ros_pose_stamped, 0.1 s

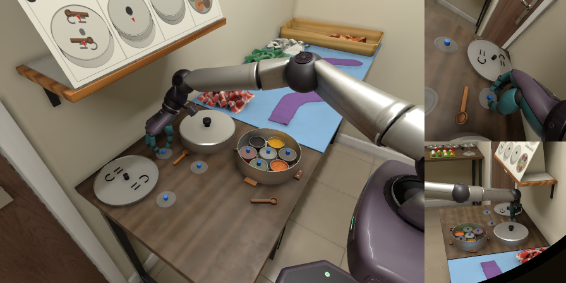R 737 40 876, 0 0 -100, 41 91 0, 20, tips 15 29 124, 24 64 126, 7 64 126, -10 40 66, -22 39 59. Base. Camera 226 444 1465, 44 -60 -67, -82 -57 -3
pose: {position: {x: 0.7365, y: 0.0395, z: 0.8763}, orientation: {x: -0.209, y: -0.978, z: 0.000, w: 0.001}}
gripper: {position: 0.0200}
thumb: {thumb_x: 0.0150, thumb_y: 0.0293, thumb_z: 0.1243}
index: {index_x: 0.0241, index_y: 0.0644, index_z: 0.1257}
middle: {middle_x: 0.0066, middle_y: 0.0643, middle_z: 0.1258}
ring: {ring_x: -0.0098, ring_y: 0.0404, ring_z: 0.0659}
little: {little_x: -0.0215, little_y: 0.0394, little_z: 0.0592}
base: {forward: 0.0000, left: 0.0000, turn_left: 0.000}

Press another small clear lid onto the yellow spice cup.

pose: {position: {x: 0.7363, y: 0.0399, z: 0.8644}, orientation: {x: -0.209, y: -0.978, z: 0.000, w: 0.001}}
gripper: {position: 0.0098}
thumb: {thumb_x: 0.0150, thumb_y: 0.0343, thumb_z: 0.1243}
index: {index_x: 0.0241, index_y: 0.0584, index_z: 0.1257}
middle: {middle_x: 0.0066, middle_y: 0.0583, middle_z: 0.1258}
ring: {ring_x: -0.0098, ring_y: 0.0405, ring_z: 0.0658}
little: {little_x: -0.0214, little_y: 0.0393, little_z: 0.0592}
